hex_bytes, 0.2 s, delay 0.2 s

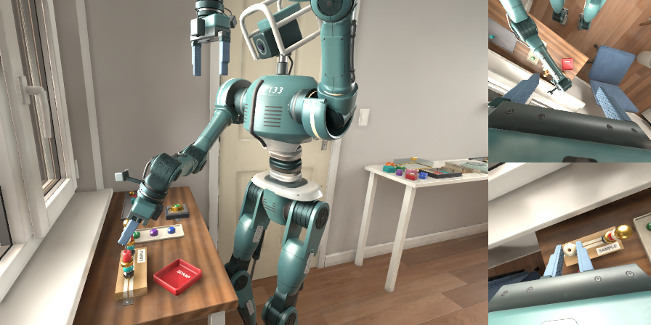R -289 371 604, -50 86 -13, -22 2 98, 25. L -91 -48 716, 0 100 0, 66 0 -75, 110. Base. Camera 1287, 1 26 97, 100 -4 0

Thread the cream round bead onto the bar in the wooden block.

7E9801827800800800FF2800800800800800800000800800800
